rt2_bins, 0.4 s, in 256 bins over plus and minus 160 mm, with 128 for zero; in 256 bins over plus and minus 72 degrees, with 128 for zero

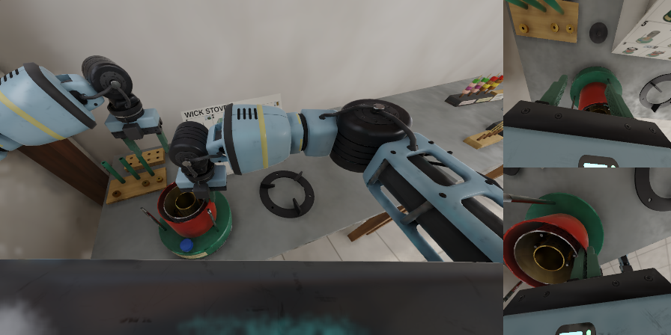R 379 122 189, 2 2 -100, 7 -100 -2, 3. L 501 303 260, -1 0 -100, 24 -97 -1, 70. Base. Camera 137 0 618, 64 0 -77, 1 -100 0

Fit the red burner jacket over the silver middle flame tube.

0 127 131 128 128 128 128 255 128 128 128 128 128 128 92 128 128 128
